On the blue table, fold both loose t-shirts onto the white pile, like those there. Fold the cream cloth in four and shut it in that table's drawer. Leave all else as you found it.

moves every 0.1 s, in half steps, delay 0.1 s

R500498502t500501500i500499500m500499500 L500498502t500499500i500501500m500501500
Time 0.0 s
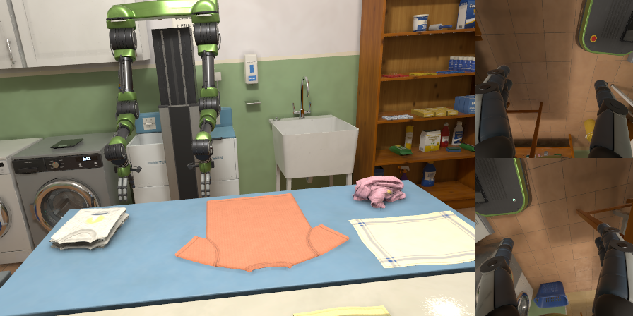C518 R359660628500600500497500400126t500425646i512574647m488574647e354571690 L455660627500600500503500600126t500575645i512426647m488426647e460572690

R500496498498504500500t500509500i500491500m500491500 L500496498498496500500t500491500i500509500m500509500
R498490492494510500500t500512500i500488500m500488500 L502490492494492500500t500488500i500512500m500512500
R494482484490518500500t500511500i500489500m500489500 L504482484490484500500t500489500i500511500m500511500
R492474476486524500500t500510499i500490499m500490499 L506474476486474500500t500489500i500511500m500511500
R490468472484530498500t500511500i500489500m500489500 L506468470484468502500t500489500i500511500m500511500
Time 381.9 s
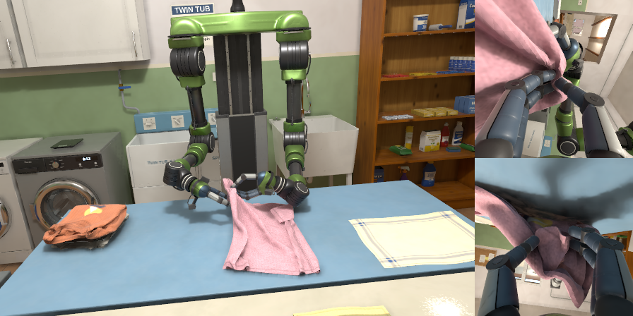C518 R485637532584554503482524595045t500468646i512530647m488530647e454604632 L491626538401513492487401499000t500508645i512494645m488496646e560606623

R502500502
hold
hold
R502498504t500505500i500495500m500495500
R501498506
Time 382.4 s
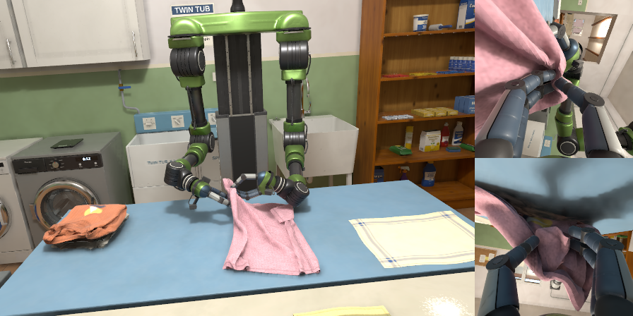C518 R485637532584553502482524595044t500469646i512530647m488530647e454604632 L491626538401513492487401499000t500508645i512494645m488496646e560606623

R503496508500498502500t500505500i500495500m500495500
R503496510t500505500i500495500m500495500
R503496510t500505500i500495500m500495500
R503498510t500505500i500495500m500495500
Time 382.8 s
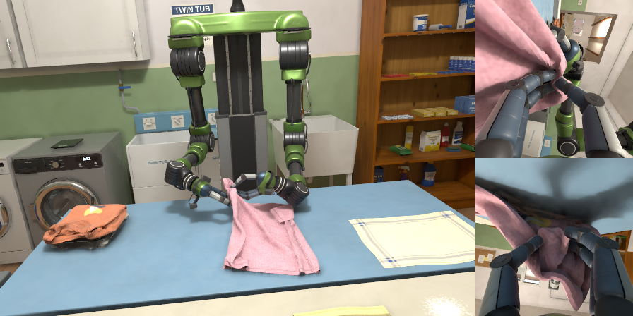C518 R486637534584554503481524595029t500476646i512523647m488523647e454604633 L491626538401513492487401499000t500508645i512494645m488496646e560606623

Rt500505500i500495500m500495500
Rt500505500i500495500m500495500
Rt500505500i500495500m500495500
Rt500505500i500495500m500495500
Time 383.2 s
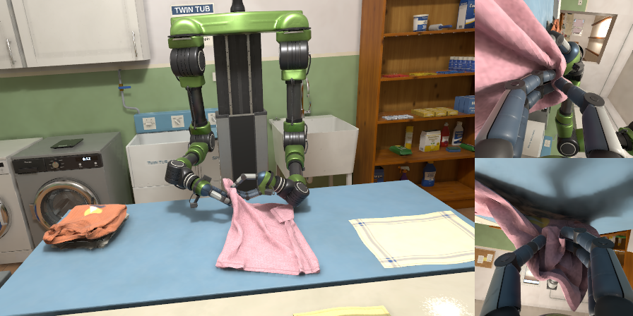C518 R486637534584554503481524595020t500481646i512518647m488518647e454604633 L491626538401513492487401499000t500508645i512494645m488496646e560606623

Rt500505500i500495500m500495500
Rt500505500i500495500m500495500
Rt500505500i500495500m500495500
Rt500505500i500495500m500494500
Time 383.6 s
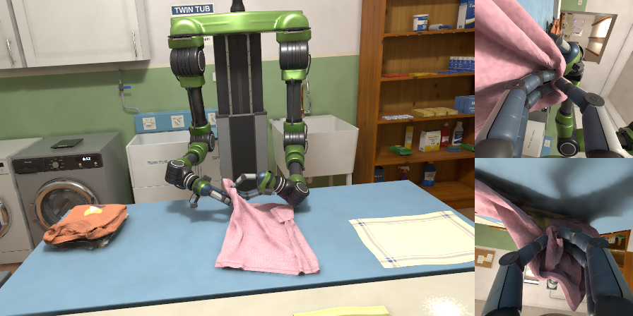C518 R486637534584554503481524595009t500487646i512512647m488513647e454604633 L491626538401513492487401499000t500508645i512494645m488496646e560606623

Rt500506500i500495500m500494500
Rt500506500i500495500m500494500
Rt500506500i500494500m500494500
Rt500506499i500494499m500493499
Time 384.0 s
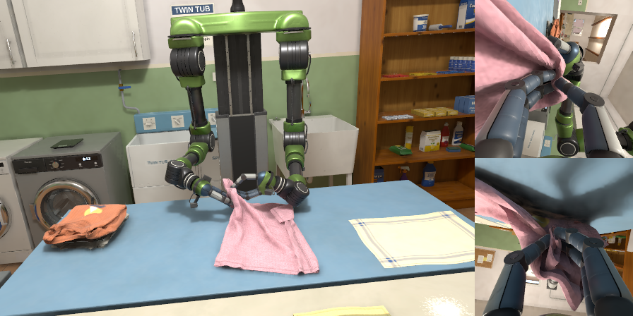C518 R486637534584554503481524595000t500492646i512507647m488508648e454604633 L491626538401513492487401499000t500508645i512494645m488496646e560606623

Rt500507499i500494500m500492499
Rt500507497i500495498m500493497
Rt500518491i500487494m500485493
R500498502t500528483i500479488m500477487
R494496501t500530481i500476487m500474486
R484494500m500475486
R472492497 L498500502500500498500
